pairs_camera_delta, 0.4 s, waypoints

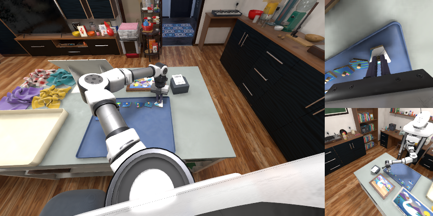R -22 -49 759, -6 77 64, 97 18 -13, 10. Base. Camera 612, 0 -60 -80

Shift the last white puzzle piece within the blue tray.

position x=+0 y=+4 z=+6 grip=-10 | base forward=+0 left=+0 turn_left=+0.0
